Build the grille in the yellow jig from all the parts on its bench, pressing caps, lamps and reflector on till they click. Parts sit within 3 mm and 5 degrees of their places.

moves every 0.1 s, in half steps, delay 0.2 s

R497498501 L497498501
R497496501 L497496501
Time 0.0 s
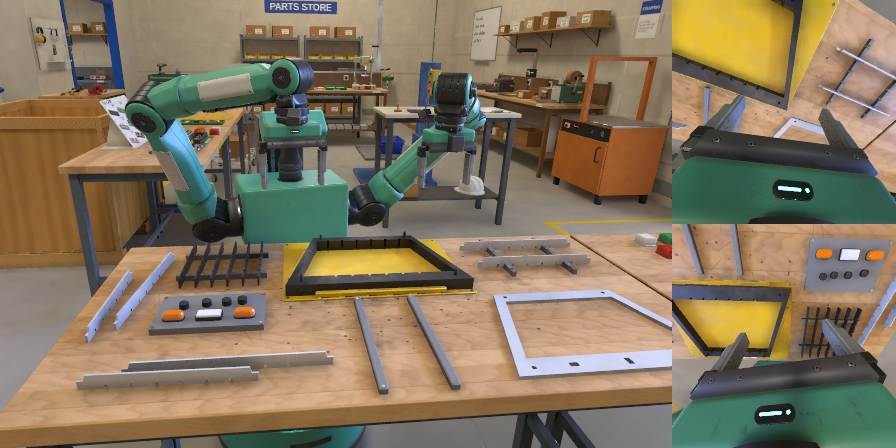C520 R477565486500600500405500468110e394530523 L565572516500600500595500532110e593543601

R499488502e503492497 L497488501e499490496
R499478504e501480496 L497478501e499478497
R497470503e501470498 L497468503e501468498
R497462501e501464498 L497460503e501464496
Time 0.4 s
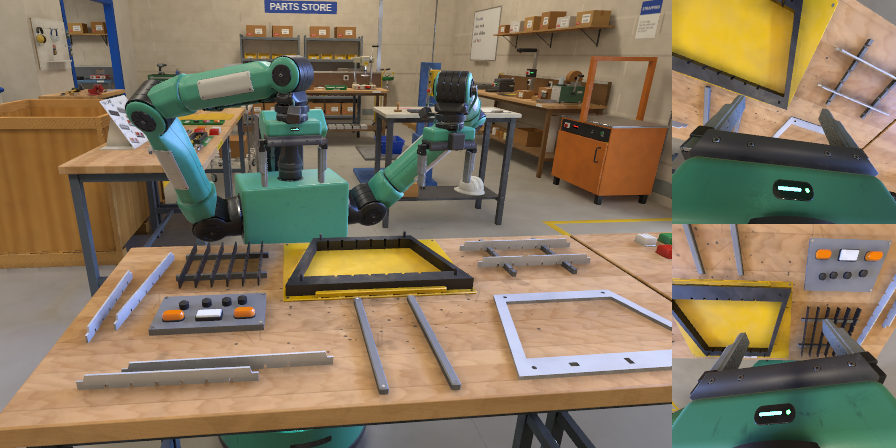C520 R477563486500600501405500468110e395529523 L565571516500600500595500532110e593542601

R497452501e503460497 L497452501e499458496
R497446501e505458498 L499446502e496456494
R497452501e504460499 L499450502e498458495
R499458504e503462497 L497458501e499460496
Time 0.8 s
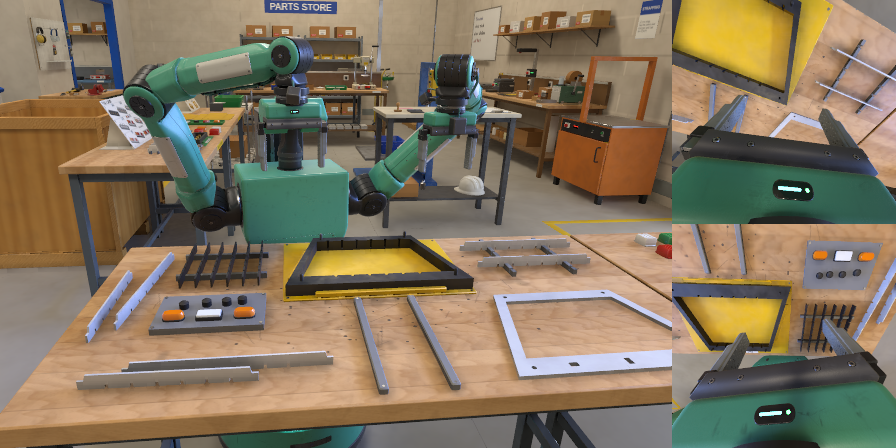C520 R477554486500600501405500468110e395521523 L564561516500600500595500532110e593534601

R499458502e501462496 L497460501e499460496
R497458501e503460497 L497458501e499460496
R497460501e501460498 L497458501e501460496
R497460501e501460498 L497458503e499460497
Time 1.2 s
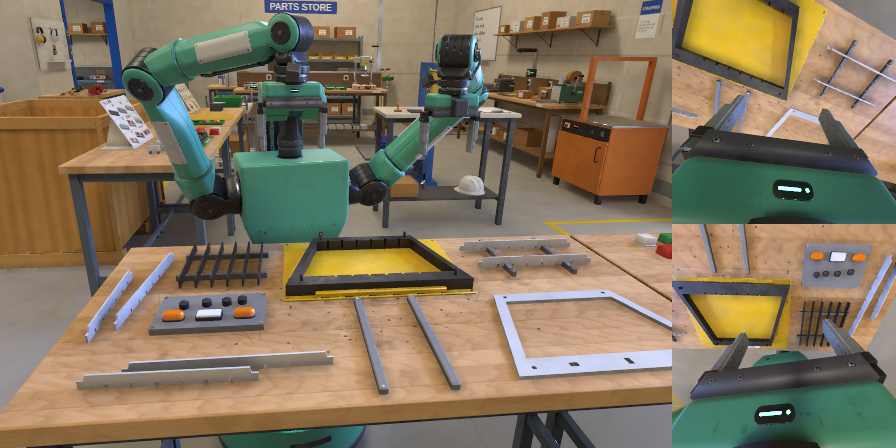C520 R477545486500600501405500468110e395512523 L565552516500600500595500532110e593525601

R497456501e503462497 L497456503e499460497
R497456503e503462497 L497458501e499460496
R497462503e501462496 L499462502e501462496
R497460501e501460496 L499458502e499460496
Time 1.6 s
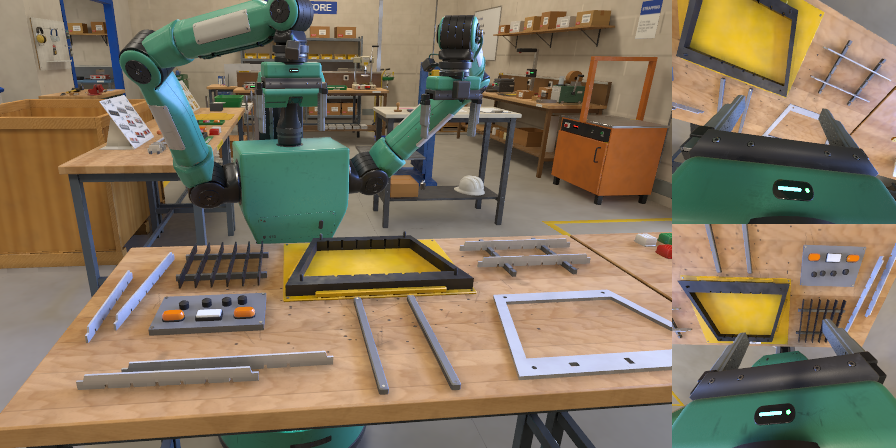C520 R477535486500600501405500468110e395503523 L564543516500600500595500532110e593516601

R497456501e503460497 L497456501e499458496
R497456501e503460497 L497456503e499458496
R497458501e503460497 L497458503e499458497
R499460502e503460497 L497458501e499460496
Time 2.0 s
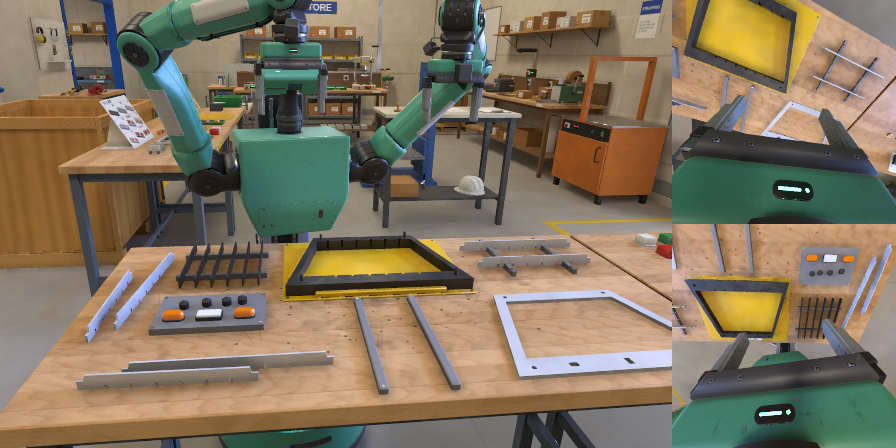C520 R477527486500600501405500468110e395494523 L565534516500600500595500532110e593507601

R499460504e503460497 L497458501e499460496
R497456503e503460497 L497456501e499458496
R497456501e501460496 L497456503e499458496
R497458501e501460496 L497458503e499458496
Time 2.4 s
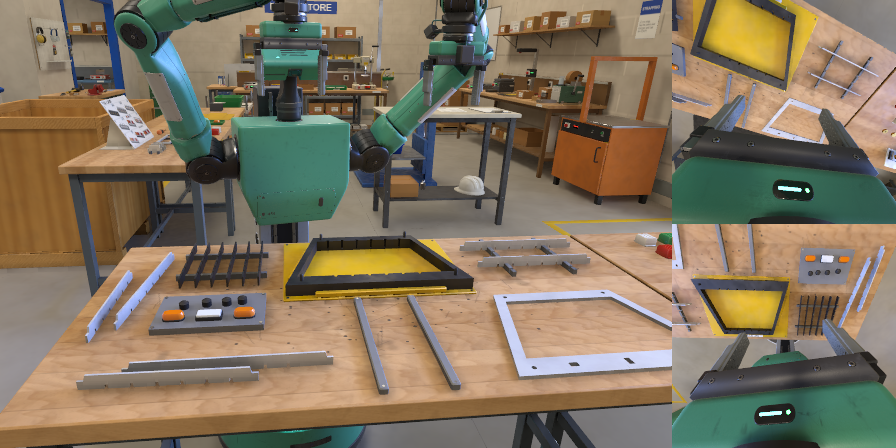C520 R477518486500600501405500468110e395485523 L565525516500600500595500532110e593498601

R497462501e501460498 L497462501e501460496
R497470503e499460497 L497468501e503462497
R497480503e499472496 L497478501e503474497
R497488501 L497488501e501488498
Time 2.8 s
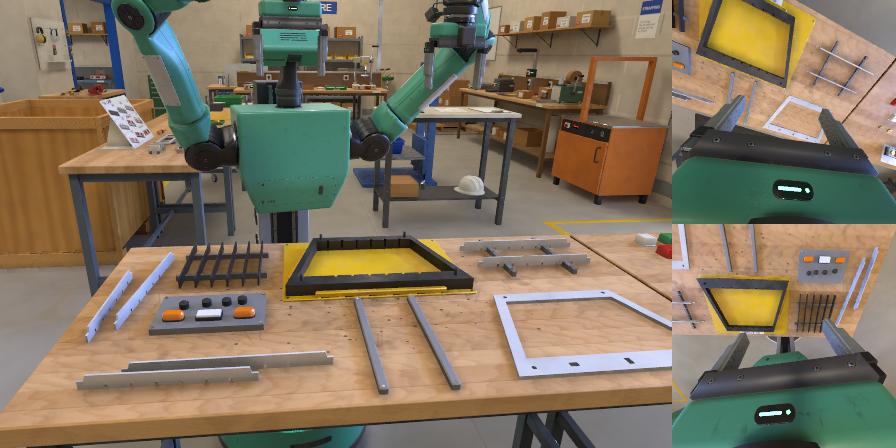C520 R477509486500600501405500468110e395473523 L564516516500600500595500532110e593487601

hold
hold
hold
hold
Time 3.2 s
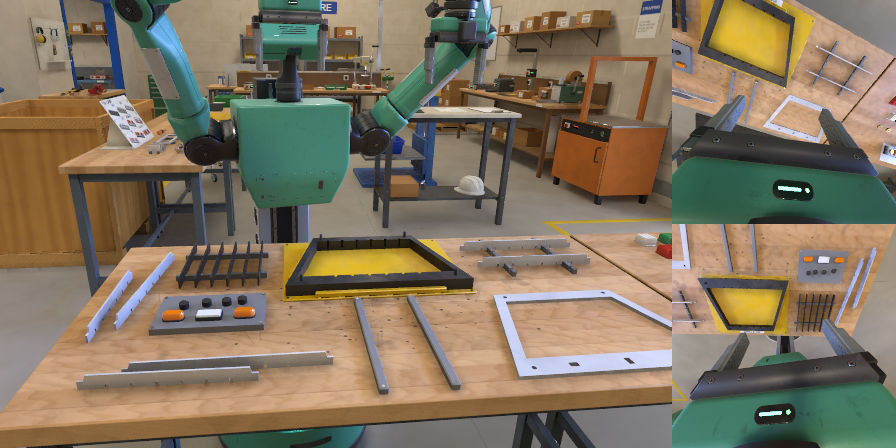C520 R477507486500600501405500468110e394472523 L565515516500600500595500532110e593485601

B499502498
R497498503 B496510491
L499498504 B492524479
B487539467
B484547459
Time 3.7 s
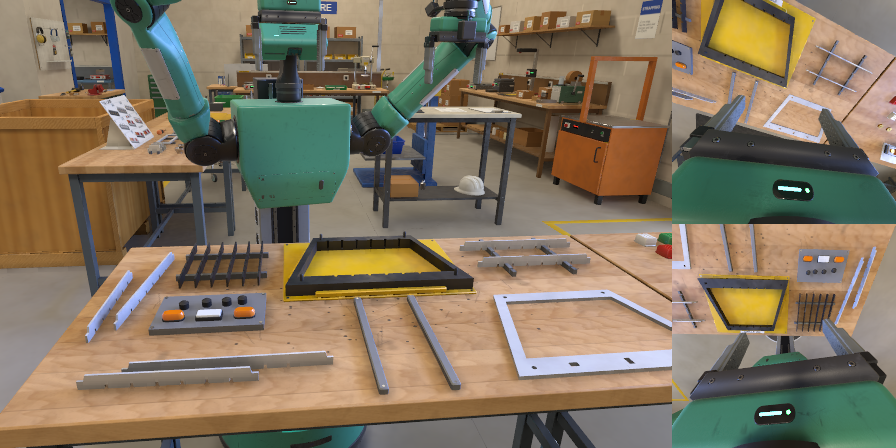C520 R477508486500600501405501469110e395472525 L564514515500600500595500531110e595485601

B483551456
B484549458
B487541465
B491528475
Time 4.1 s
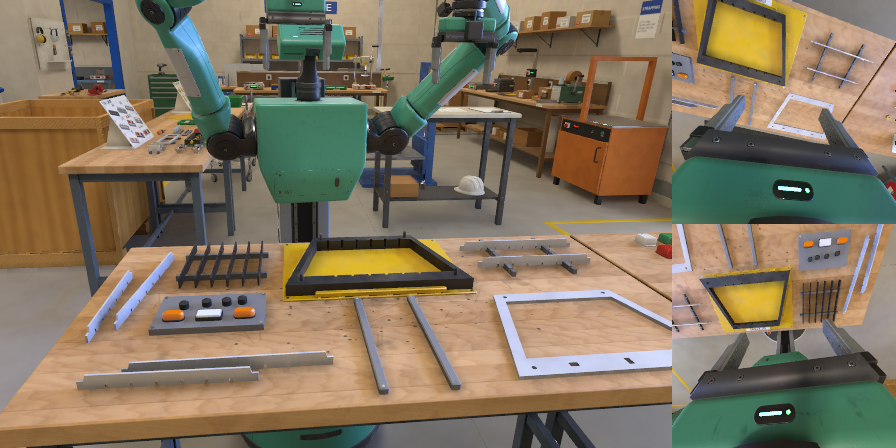C520 R480507498500600500402500480110e402472545 L570514517500600500598500519110e609485598

B496513488
hold
hold
hold
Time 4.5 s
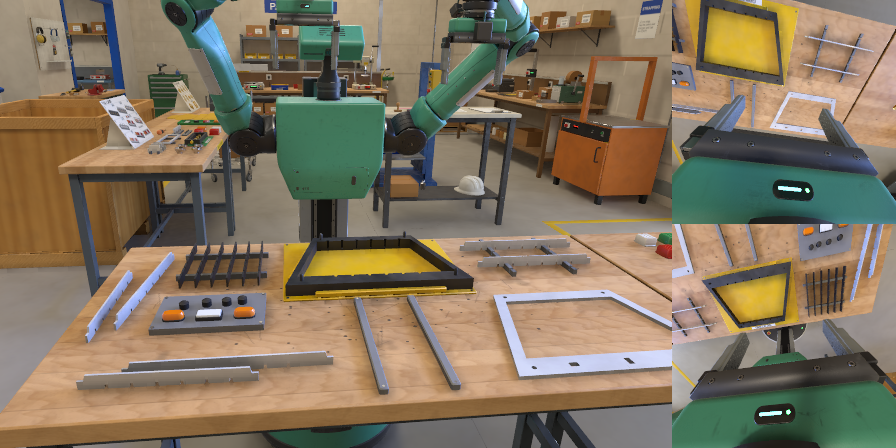C520 R483507504500600500401500488110e408472557 L574515516499600500599501512110e618485593

hold
hold
hold
hold
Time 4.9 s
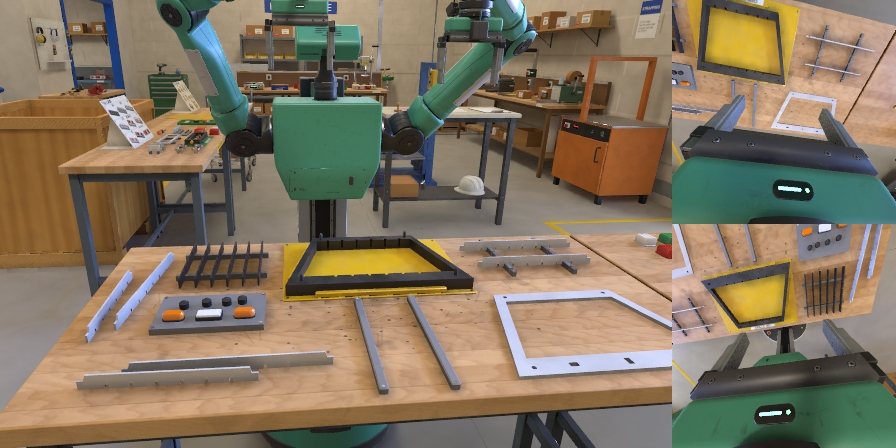C520 R481507504501600501401501488110e408472557 L572514516500600500599500512110e618485594

hold
R489520506500500500460
R484544512500500500460
R476570515500500500460
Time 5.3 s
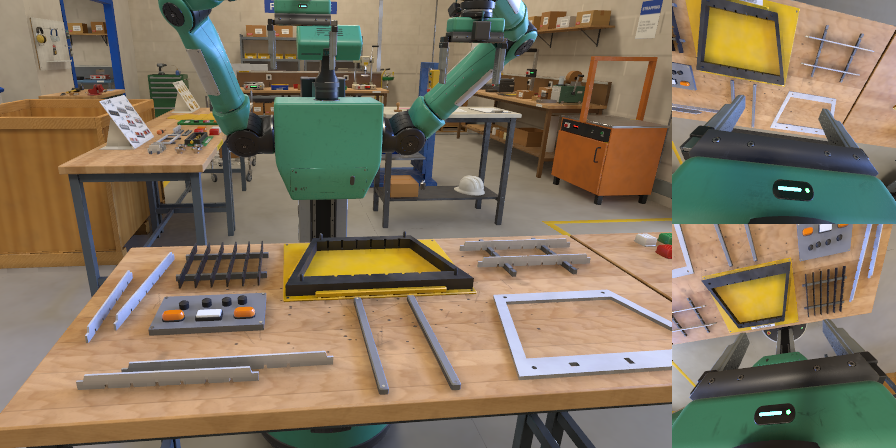C520 R481507504500600500401500488110e408472557 L573515516500600500599500512110e618485594

R471588518500500500460e445534476
R467596519500500500469e443536478
R467596517e451528487
R469598520e451538479
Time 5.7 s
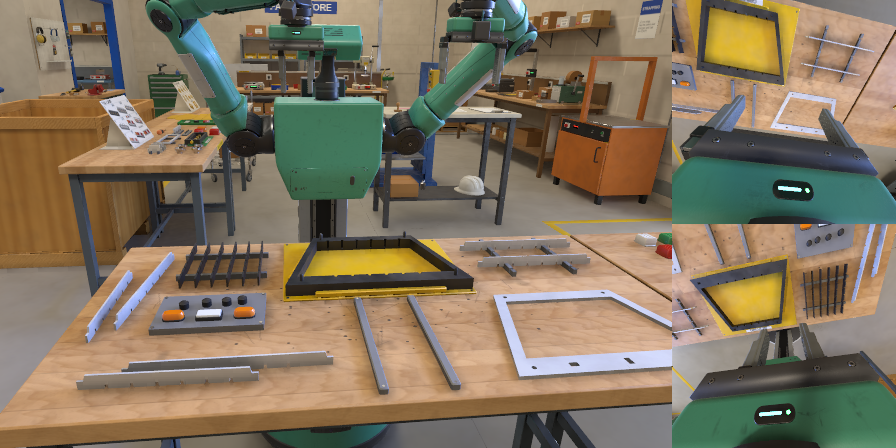C520 R477522507500600500401500488034e398476555 L573514516500600500599500512110e618485594

R469596522e450548471
R469596520e457542478
R469598520e464536485
R469596520e469532488
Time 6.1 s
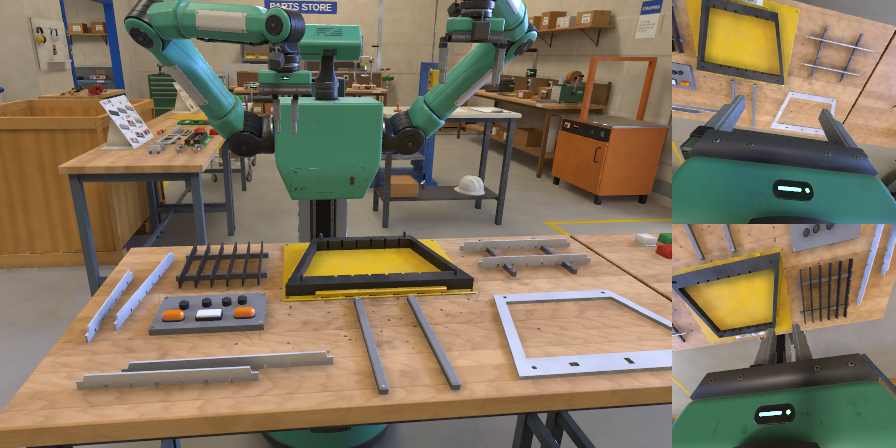C520 R471544511500600500401500488024e387484551 L573514516500600500599500512110e618485594

R469598520e472532486
R469598520e474532484
R471596520
R469596520e468556469
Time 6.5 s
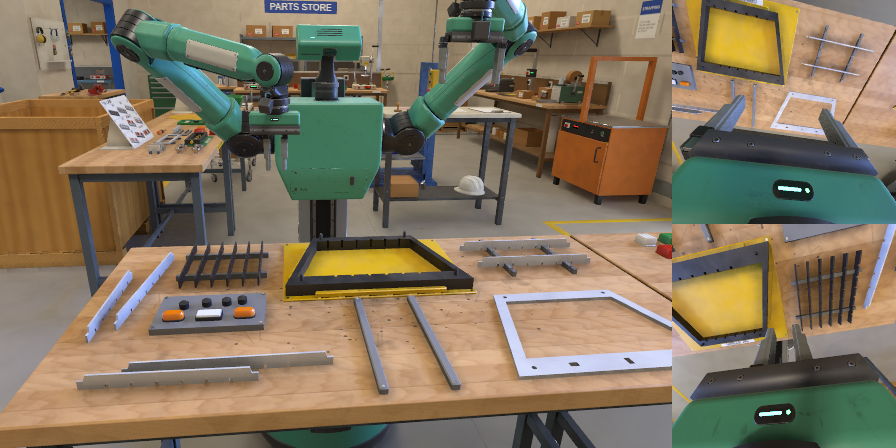C520 R464566515500600500401500488024e380492548 L573514516500600500599500512110e618485594

R469598518e467566465
R469598518e467576465
R471598520e470574469
R471598520e468578473
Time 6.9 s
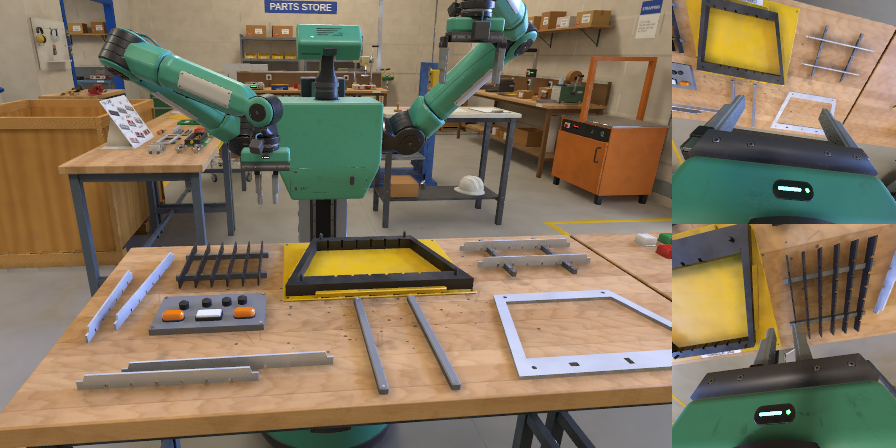C520 R457591519500600501401500488024e372507540 L573514516500600500599500512110e618485594

R475590517e471584474
R484572512e479576477
R493550507498500500500
R498524502
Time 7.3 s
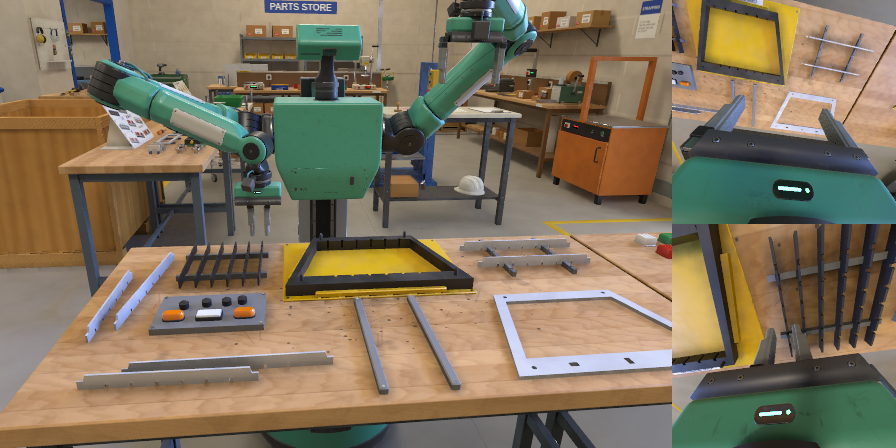C520 R451609522500600501401500488024e367520536 L573514516500600500599500512110e618485594

R500506502
hold
R500498502
hold
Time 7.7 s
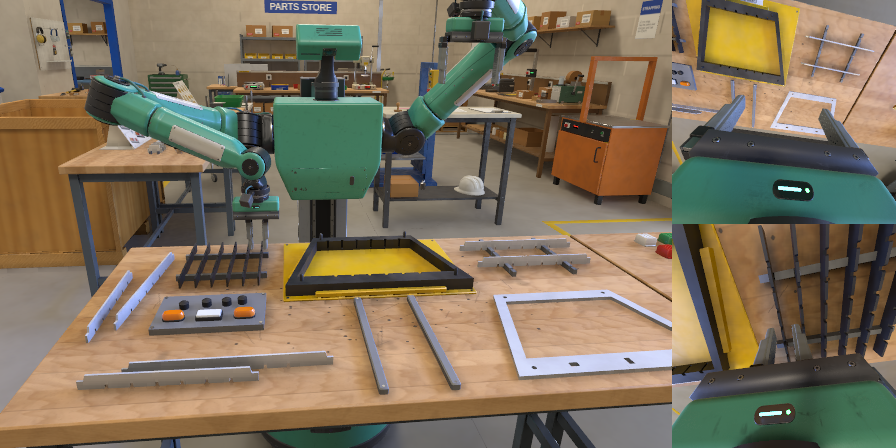C520 R450617523500600500401500488024e366526534 L573514516500600500599500512110e618485594

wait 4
R501508504
R503522507
R503528507
R501526504500500498500
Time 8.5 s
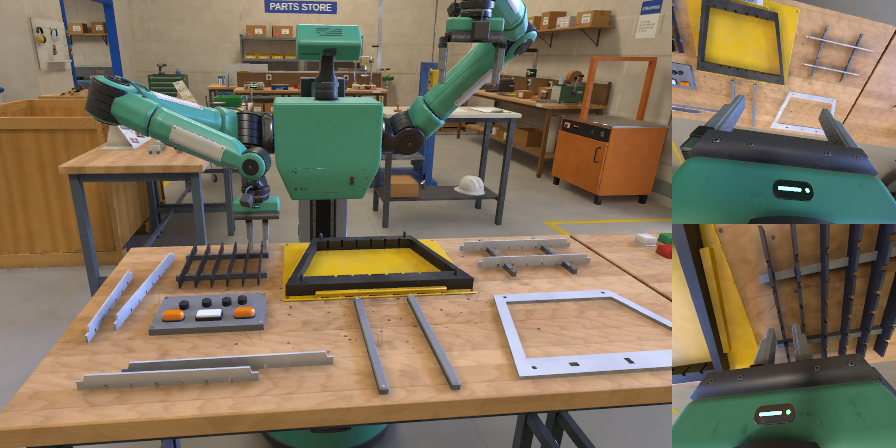C520 R451618523500600500401500488024e367527533 L573514516500600500599500512110e618485594

R500524502
R500520502e501524492 L499498504
R500512502
hold
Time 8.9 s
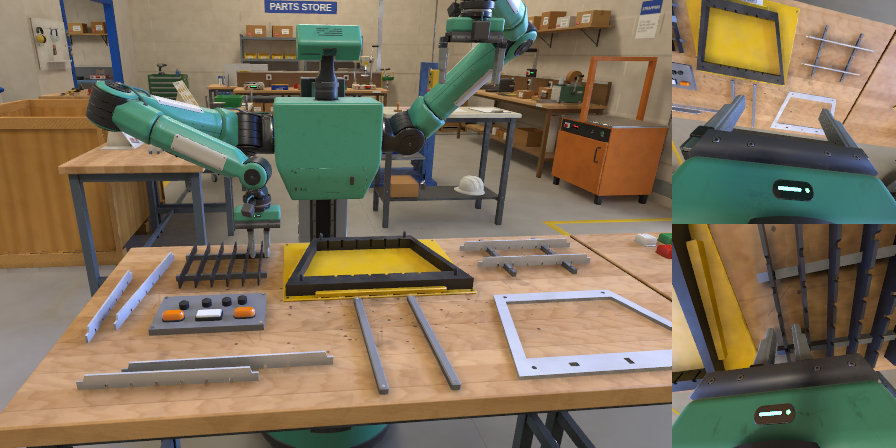C520 R451623524501600500401501488024e367530532 L573514516500600500599500512110e618485594

R500498502
R500498502500500500476
R500498502
hold
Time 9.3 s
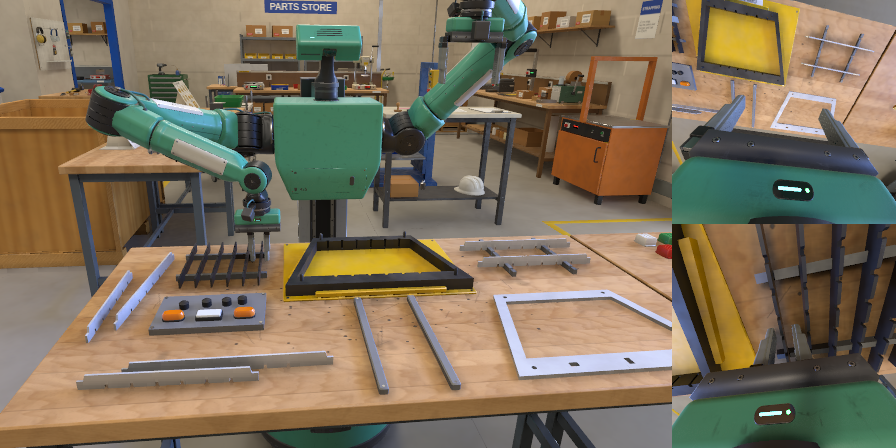C520 R451625524501600500401501488024e367532531 L573514516500600500599500512110e618485594

hold
hold
hold
R498476502
R500450502
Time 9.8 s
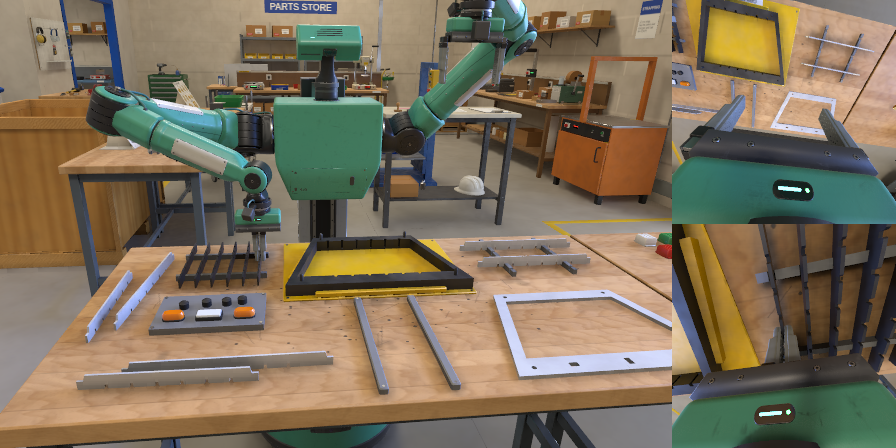C520 R451625524501600500401501488003e367532531 L573514516500600500599500512110e618485594

R512430502
R530426504
R560446505e557456472
R588472505e590462448
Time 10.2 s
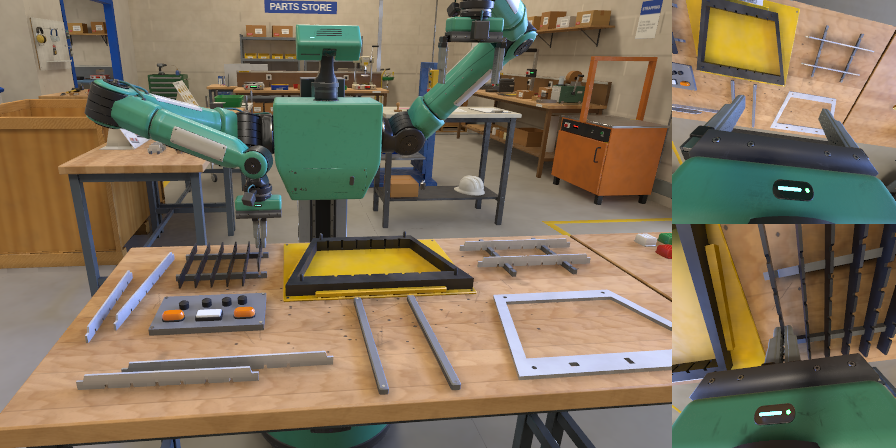C520 R453614524501600500401501488003e366528533 L572514516500600500599500512110e618485594

R604488507498500500500e608474441
R606496507e611484445
R604498509e610490453
R602500509498500498500e609492461
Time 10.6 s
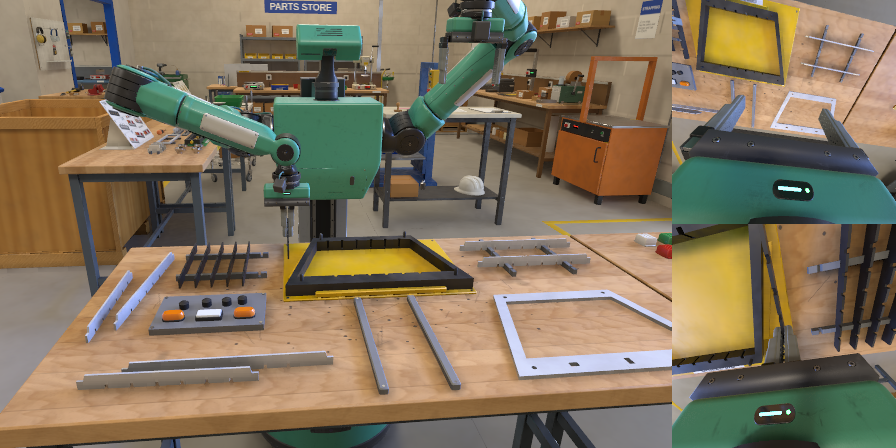C520 R472608525500600499401500488003e383520524 L573515516500600500599500512110e618485594

R604500507
R604498507
R606498507498500500500
R604498507e605504487
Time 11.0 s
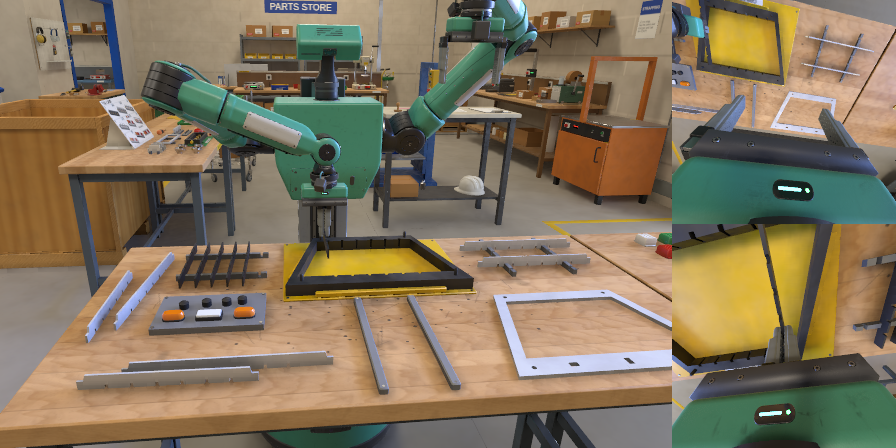C520 R498608526500600499401500488003e414518514 L573514516500600500599500512110e618485594

R604498507498500498500e604504495
R600498506498500498500
R600498506
R600500506498500498500
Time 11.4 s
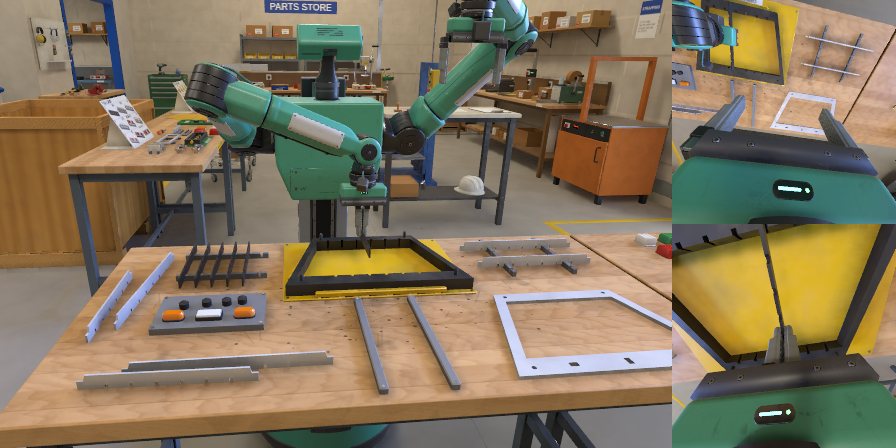C520 R522608527500600498401500489003e437519512 L573515516500600500599500512110e619485594

R596504506
R582510506e581518514
R552522503498500500500e555518510
R522530501
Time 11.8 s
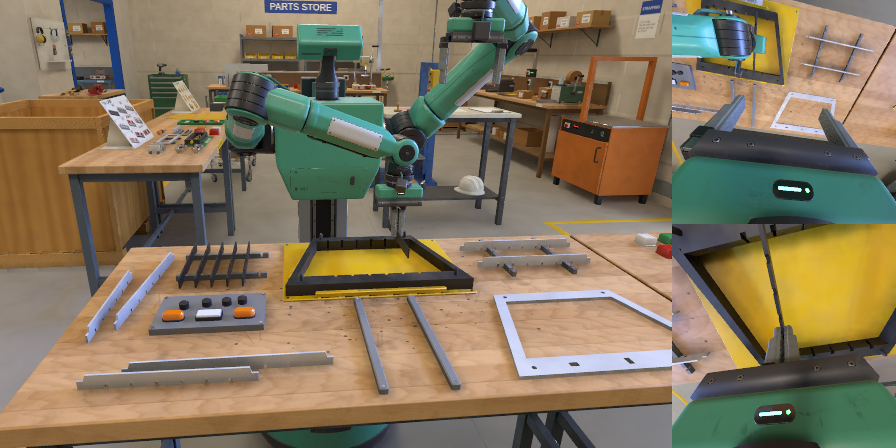C520 R541609527501600497401500489003e453523514 L573515516500600500599500512110e618485594

R504522501498500498500
hold
hold
hold
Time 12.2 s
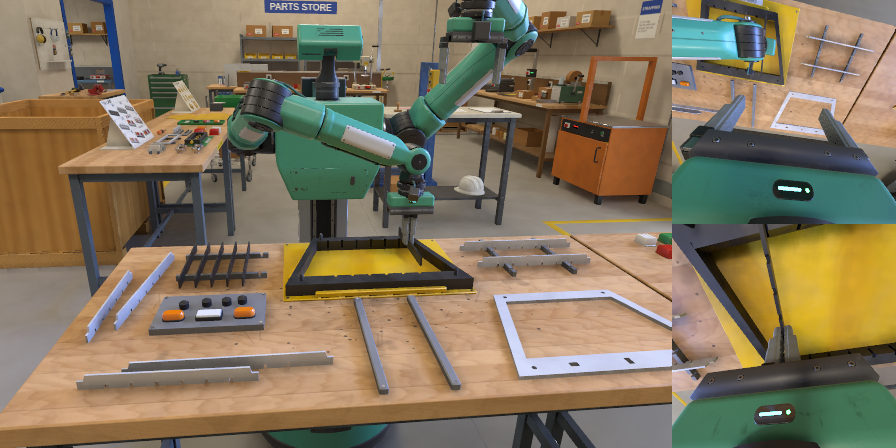C520 R546614527501600496401501489003e461526515 L573514516500600500599500512110e618485594

hold
hold
hold
hold
hold
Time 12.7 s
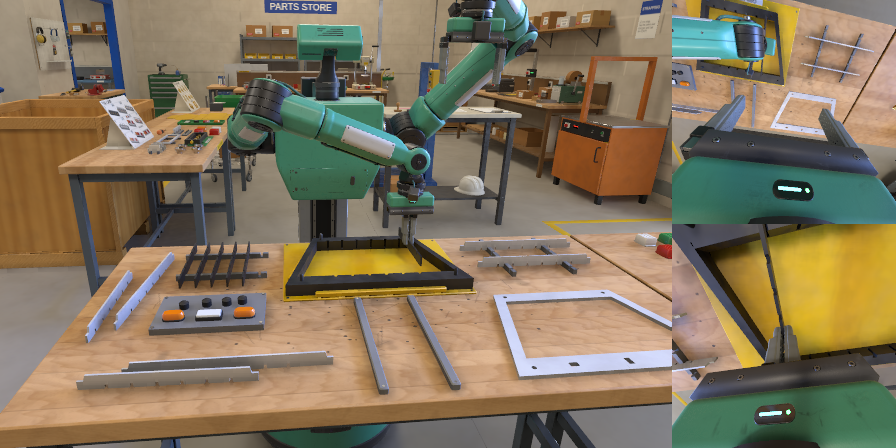C520 R546614527501600496401501489003e461526515 L573514516500600500599500512110e618485594

R498506502
R498512500500500502500
R498514500
R498512502
R497508504
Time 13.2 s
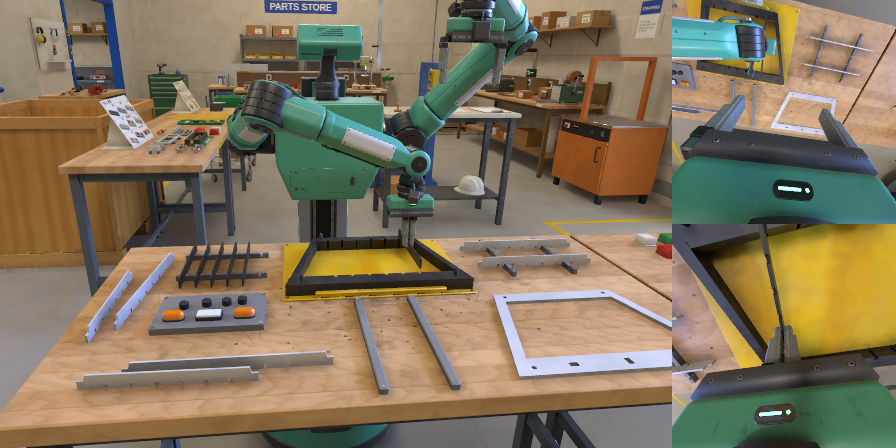C520 R546616527500600496401500489003e461527515 L573514516500600500599500512110e618485594

R497504506
R497504506504500501500
R497510504508500501500
R498516502
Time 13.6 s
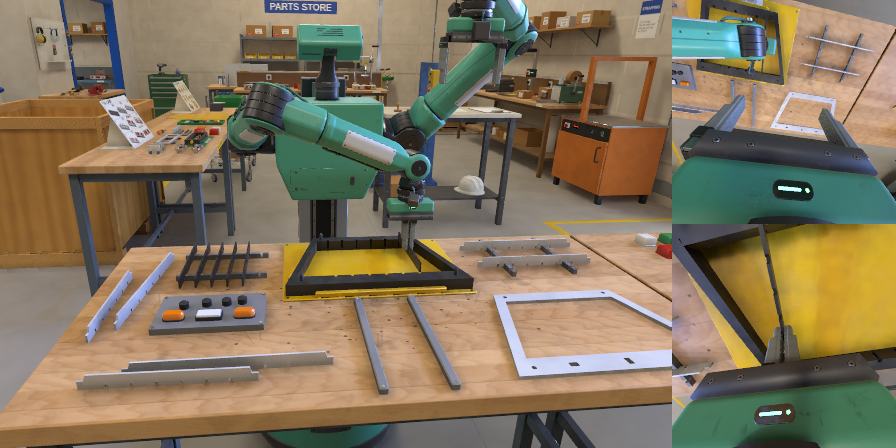C520 R546618528500600496401500489003e462528515 L573514516500600500599500512110e618485594

R498520500
R498516500
R498512502
R498506502
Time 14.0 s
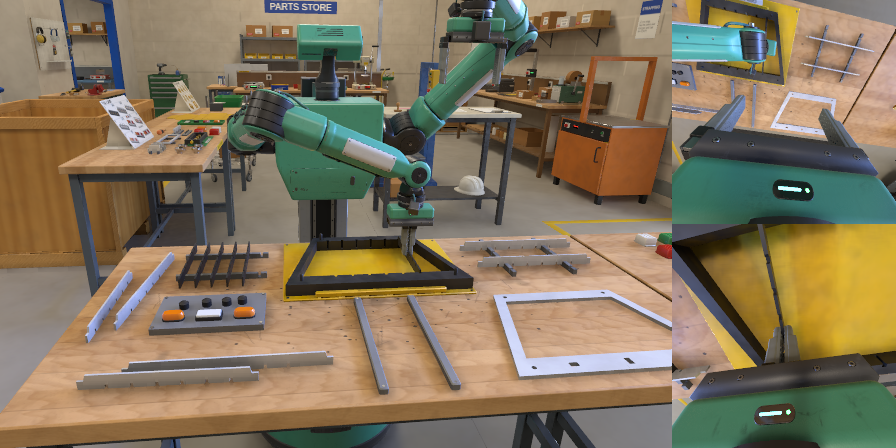C520 R546622528499600500401499488003e462532514 L573515516500600500599500512110e618485594

hold
hold
R498498502500500500521
hold
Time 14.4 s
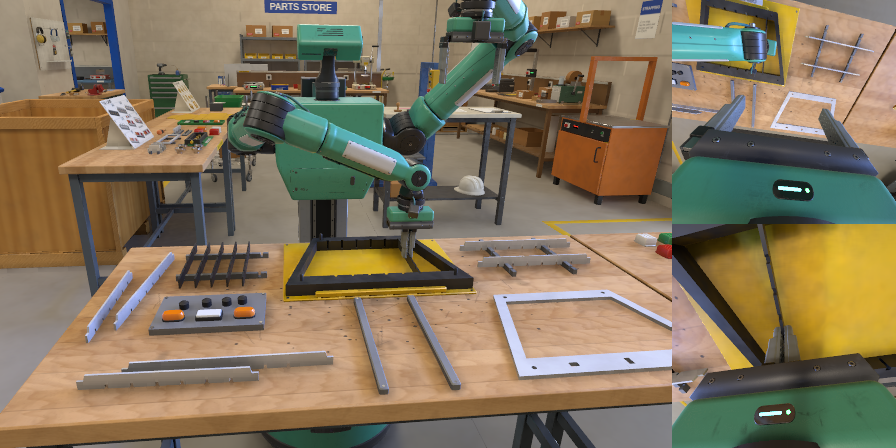C520 R546623528499600500401499489003e463533513 L573514516500600500599500512110e618485594

hold
hold
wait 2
R496474501
R490450501
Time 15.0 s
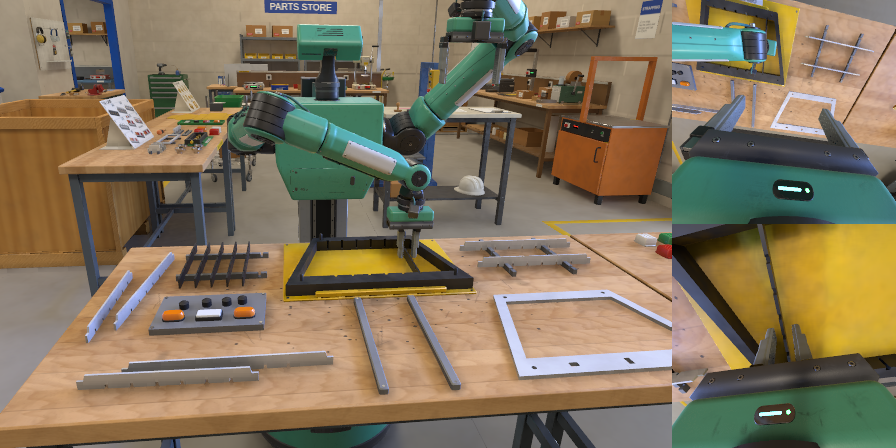C520 R546623528499600500401499489024e463533513 L573514516500600500599500512110e618485594

R468442499
R441450500e440464493
R414468496e421466491
R396488495e407478489
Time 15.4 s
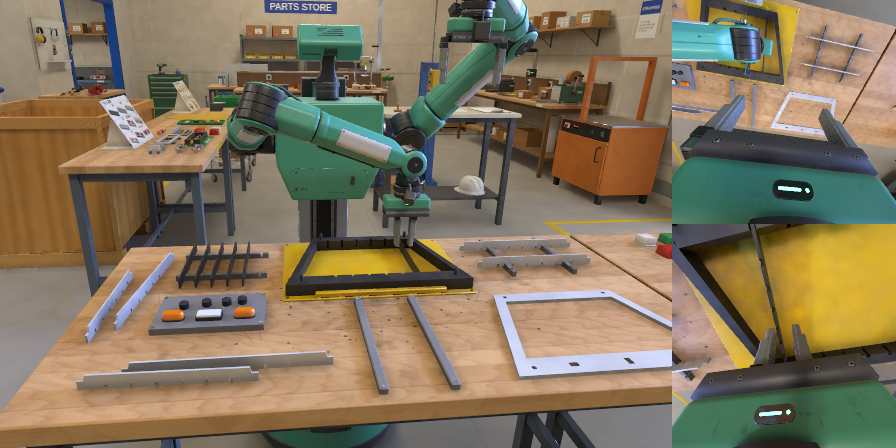C520 R542614527500600500401499489024e458528513 L573515516500600500599500512110e618485594

R391498496e400486490
R389500496500500500500e398490495
R389498496e395492501
R389498496e394494507
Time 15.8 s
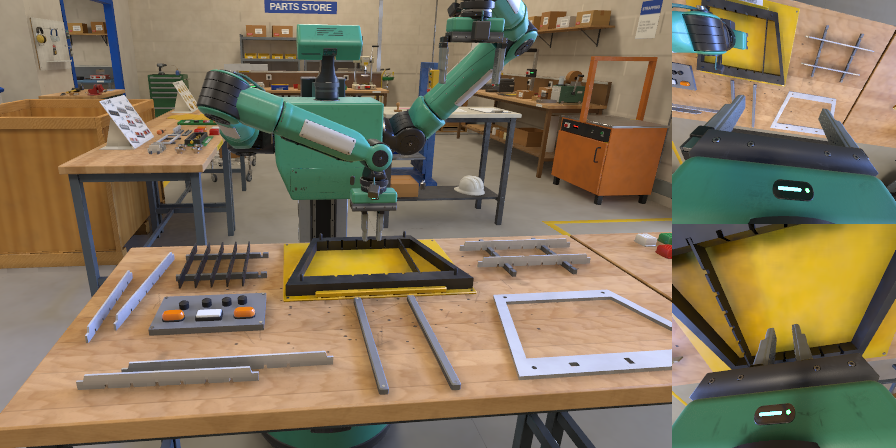C520 R520611526500600500401500488024e439522511 L573514516500600500599500512110e618485594

R389498496e393496513
R389500496e392500519
R390500494e389504524
R390498494e388506532
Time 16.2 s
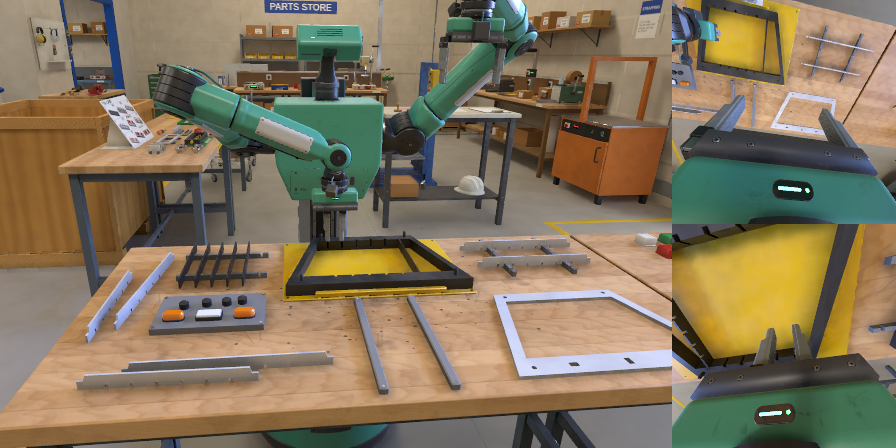C520 R493612525501600500401501488024e408520514 L573514516500600500599500512110e618485594

R389498496e383506542
R389500496e386510550
R390498494e386518558
R391498496e390524565
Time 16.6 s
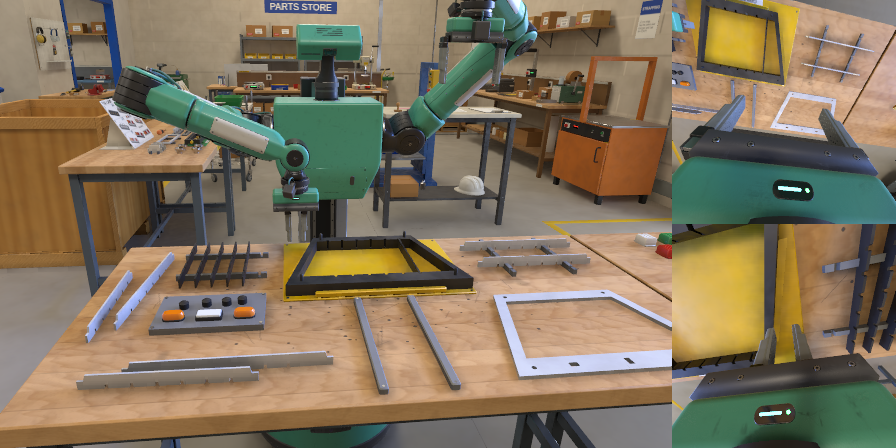C520 R472612524501600500401501488024e389521521 L573514516500600500599500512110e619485594

R396502495e399526570
R408506497e416528567
R438518497
R470526498
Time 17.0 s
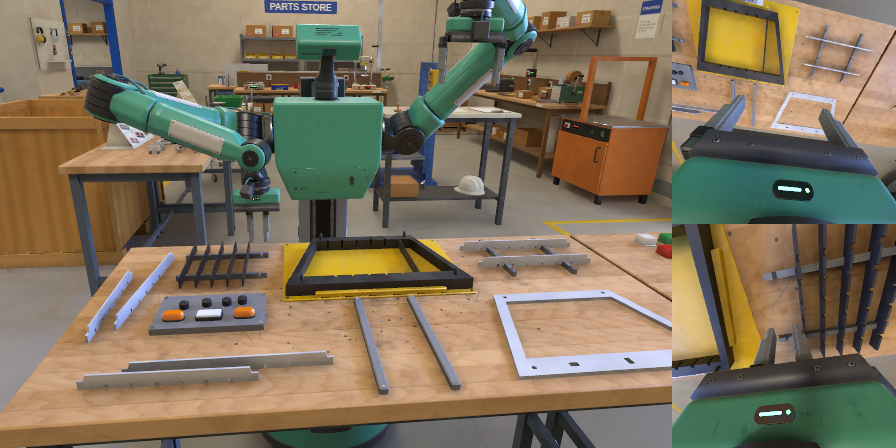C520 R449612523501600500401501488024e365526535 L573514516500600500599500512110e619485594

R490520501
hold
R500498502500500500500
hold
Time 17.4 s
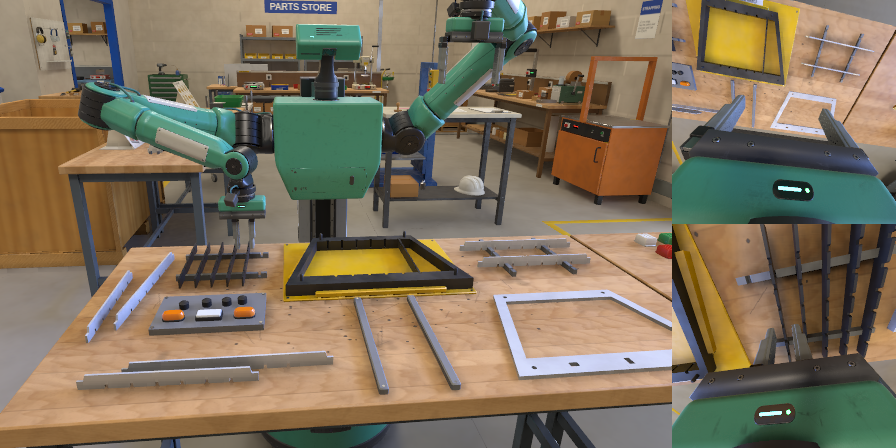C520 R442617523500600500401500488024e357531541 L573515516500600500599500512110e619485594

hold
hold
hold
R504498501
hold
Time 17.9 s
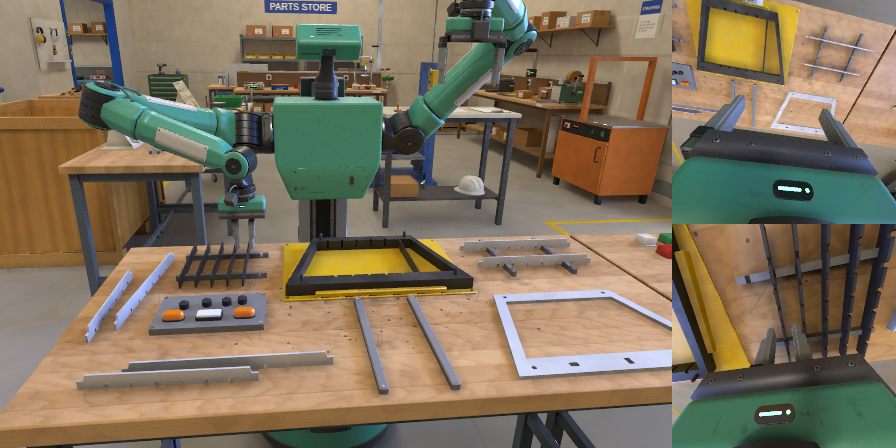C520 R442616523500600500401500488024e357531542 L573514516500600500599500512110e619485594

R502500502
hold
hold
hold
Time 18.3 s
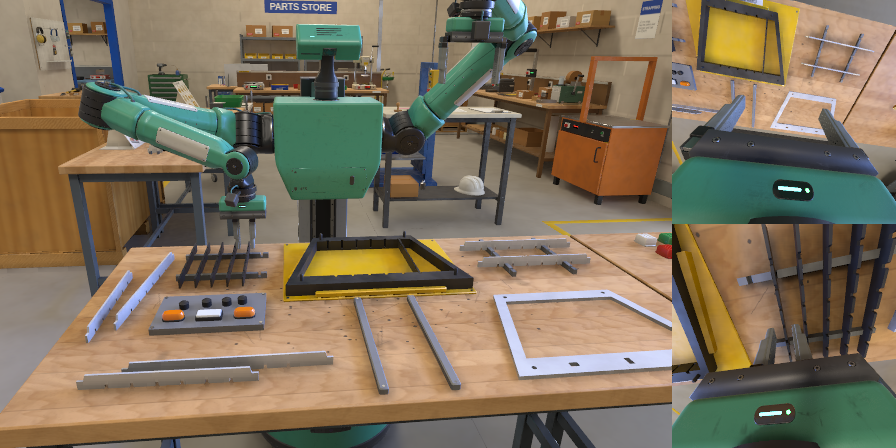C520 R442616523500600500401500488024e357531541 L573514516500600500599500512110e619485594

R502516502e501518492
R502534502e500538486
R500540502
R500534502
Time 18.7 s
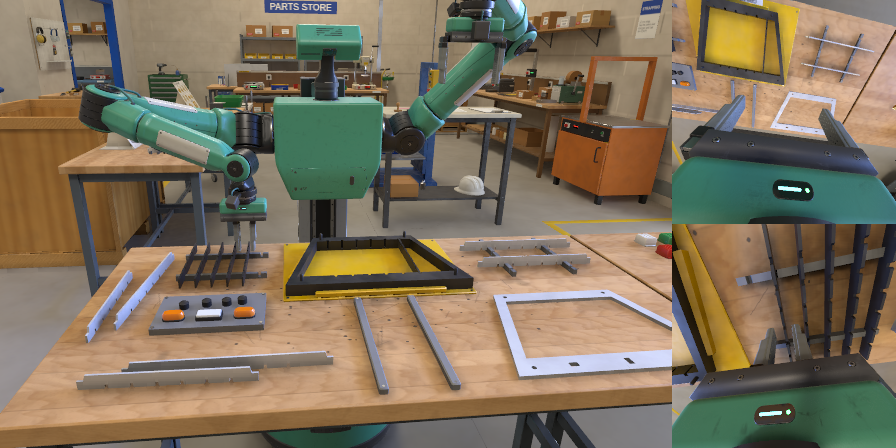C520 R443619523500600500401500488024e357532540 L573514516500600500599500512110e618485594

R500518502
hold
R500500502
R500500502500500500476
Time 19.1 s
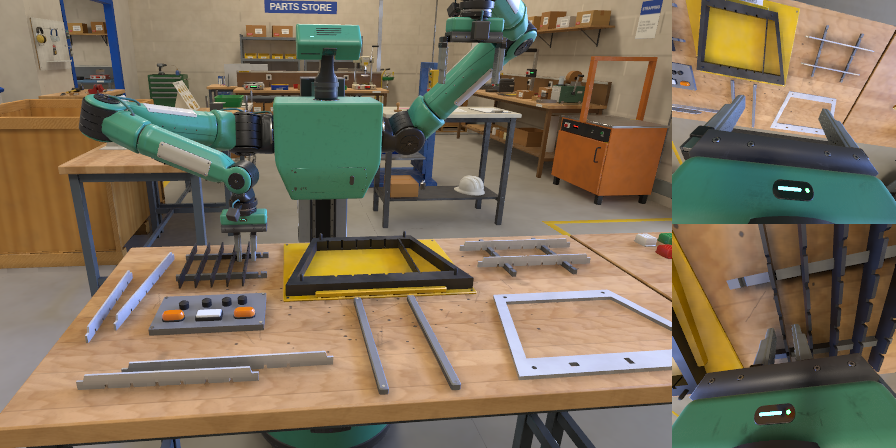C520 R443625523500600500401500488024e357537538 L573514516500600500599500512110e619485594

hold
R500498502
hold
hold
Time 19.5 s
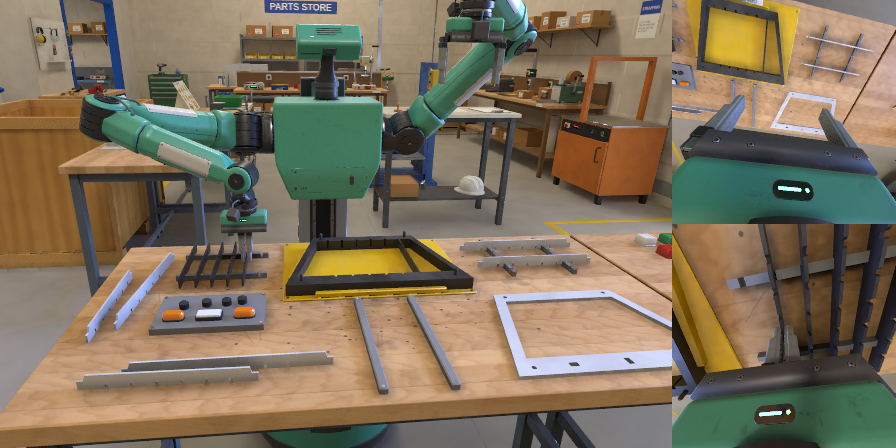C520 R443625523500600500401500488003e357537538 L573514516500600500599500512110e619485594

hold
R500476502
R502450502
R514432504
R530426504
R560444505e550454465
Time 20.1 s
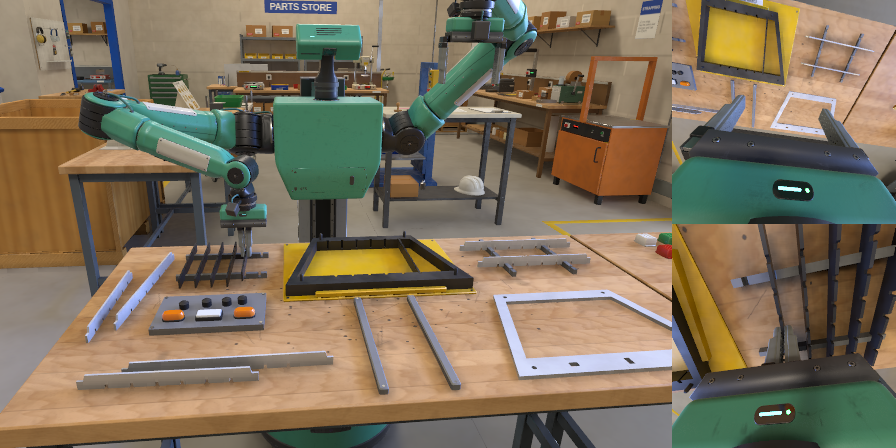C520 R443620523501600500401501489003e357536540 L573514516500600500599500512110e619485594

R586470504e584456439
R600488504498500500500e599468429
R606496505e607478431
R606500507e610484437
